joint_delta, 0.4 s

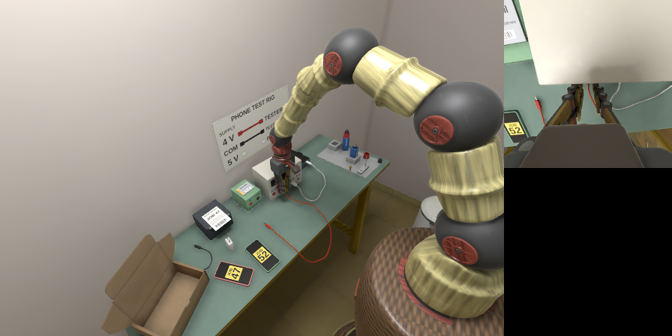R joints 27 27 37 81 -1 33 -2, 567 -278 67, 2 -2 -100, -41 -91 1, 20. Torso joints 271. Base. Camera 203 426 844, 46 -63 -63, -86 -49 -14

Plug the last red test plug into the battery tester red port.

R442450516552496483561500 B500500500
